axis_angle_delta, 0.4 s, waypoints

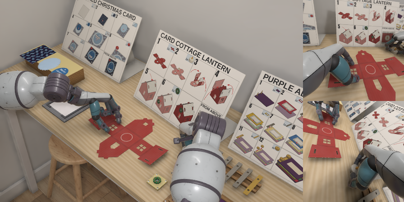R 890 -179 3, 0 0 -100, 52 85 0, 17, tips 25 31 134, 26 83 135, 8 55 79. L 777 107 19, 8 -57 -82, -99 -14 1, 26, tips 23 -25 153, 23 -89 155, 9 -55 79. Base. Camera 150 -786 1006, 53 57 -63, 73 -68 0

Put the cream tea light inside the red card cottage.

right position: 0.0 0.1 1.4; rotation: -0.37 0.93 0.09 0.1; gripper: 0.2; thumb: 0.0 0.4 -0.2; index: 0.0 -0.6 -0.2; middle: 0.0 0.0 0.0
left position: 0.0 0.0 -0.3; rotation: 0.40 0.91 -0.07 0.3; gripper: 1.1; thumb: -0.1 -1.0 -0.2; index: 0.1 1.0 -0.2; middle: 0.0 0.1 0.1
base: 0.0 0.0 0.0
